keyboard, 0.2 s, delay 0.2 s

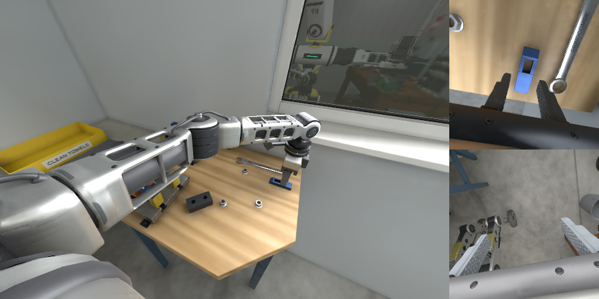R 477 250 -60, 0 100 0, 87 0 -50, 110. L 217 410 364, -1 100 0, 44 1 90, 42. Base. Camera 455, 0 61 79, 100 0 0

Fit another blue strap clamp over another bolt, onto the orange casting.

L> f1
